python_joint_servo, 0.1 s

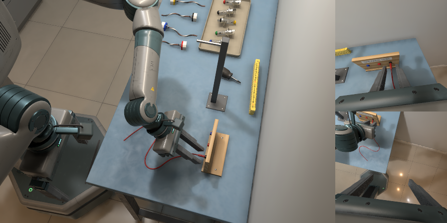R joints 106 58 -87 131 -73 97 -107, 442 -279 288, 0 0 -100, 0 -100 0, 128. L joints 80 3 -103 85 39 -72 91, 723 -110 57, 64 -6 -77, -9 -100 0, 32. Torso joints 713. Camera 716 -456 931, -11 48 -87, 98 18 -3
right.servo_j([1.845, 1.021, -1.515, 2.279, -1.274, 1.694, -1.861])
right.gripper.move(0.128)
left.servo_j([1.388, 0.050, -1.789, 1.485, 0.679, -1.265, 1.587])
left.gripper.move(0.032)
torso.move(0.713)

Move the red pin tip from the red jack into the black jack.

left.servo_j([1.413, 0.063, -1.772, 1.548, 0.696, -1.312, 1.599])
left.gripper.move(0.044)
